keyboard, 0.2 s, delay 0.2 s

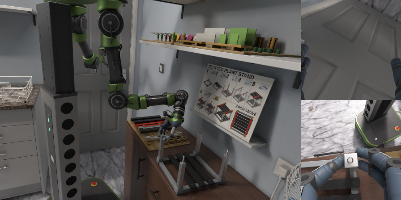R 109 503 897, -50 85 -16, -34 -3 94, 15, tips 0 -16 145, 12 16 146, -12 16 146. L -469 360 1947, 1 88 48, -74 33 -59, 126, tips 0 75 145, 12 -74 147, -12 -74 147. Base. Camera 1471, 3 32 95, 100 -8 0

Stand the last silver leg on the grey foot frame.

R> z2 thumb 0 -15 5 index 0 12 3 middle 0 12 3
